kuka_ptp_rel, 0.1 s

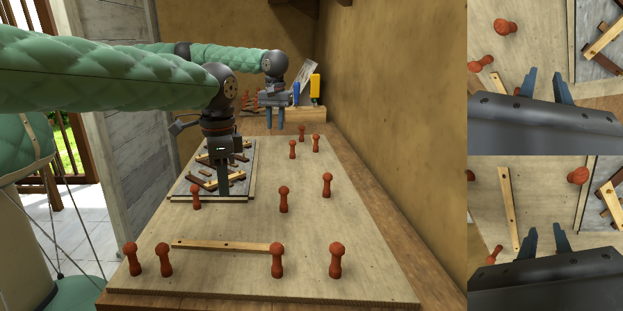R joints 99 32 -106 98 -84 78 44, 804 -76 106, 0 0 -100, -34 94 0, 30. L joints 91 52 -95 88 91 -86 -70, 868 379 105, -1 -1 -100, -96 28 1, 30. Torso joints 604. Camera 969 -578 387, -24 89 -37, 97 24 -7

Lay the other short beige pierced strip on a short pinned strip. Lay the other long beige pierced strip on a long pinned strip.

R: PTP_REL {A1 0.08, A2 1.29, A3 -0.20, A4 -0.29, A5 0.03, A6 0.05, A7 1.63}
L: PTP_REL {A1 0.12, A2 -1.62, A3 -0.38, A4 -4.59, A5 0.71, A6 -0.01, A7 0.07}
